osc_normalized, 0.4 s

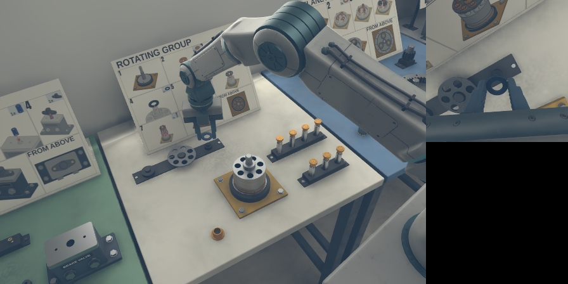R 697 88 59, 0 -1 -100, -59 -81 1, 34. Camera 51 473 746, 61 -38 -69, -60 -79 -10

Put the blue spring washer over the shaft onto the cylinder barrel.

[-0.229, 0.005, 0.482, 0.000, 0.000, 0.000, 1.00]
